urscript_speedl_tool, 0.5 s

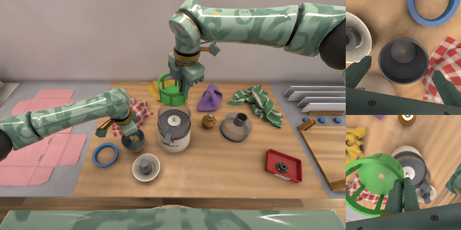R 36 368 361, -1 100 0, 57 0 -82, 6. L -171 553 295, 0 100 1, -58 0 82, 110. Base. Head 0 54. Camera 661, 0 81 58, 100 0 0

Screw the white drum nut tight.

speedl(in_tool([-0.065, 0.097, 0.017, 0.00, 0.00, 0.00]), a=5) # right
rq_move(255) # right
speedl(in_tool([-0.001, 0.001, 0.052, 0.00, 0.00, 0.00]), a=5) # left
rq_move(0) # left
set_base([0.000, 0.000, 0.000])
set_head([0.00, 0.00])
